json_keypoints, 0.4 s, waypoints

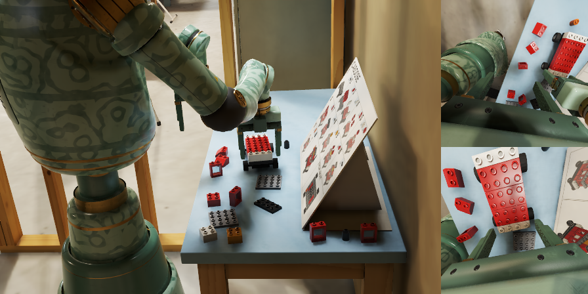R 426 -9 797, 0 0 -100, 94 -35 0, 83. L 283 38 895, 0 0 -100, 94 -34 0, 83. Base. Camera -141 -1210 1440, 32 85 -42, 92 -39 -8
{"right": {"points": [425.6, -9.4, 916.6, 377.8, 8.8, 796.5, 474.1, -26.7, 796.6]}, "left": {"points": [282.8, 37.8, 1014.8, 331.3, 20.6, 894.8, 234.5, 55.8, 894.8]}, "base": [0.0, 0.0, 0.000]}

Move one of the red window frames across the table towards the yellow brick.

{"right": {"points": [412.1, -19.6, 1006.3, 364.4, -1.2, 886.3, 460.6, -36.7, 886.4]}, "left": {"points": [254.1, 52.9, 965.1, 302.6, 35.7, 845.1, 205.8, 70.8, 845.1]}, "base": [0.0, -0.1, 0.000]}
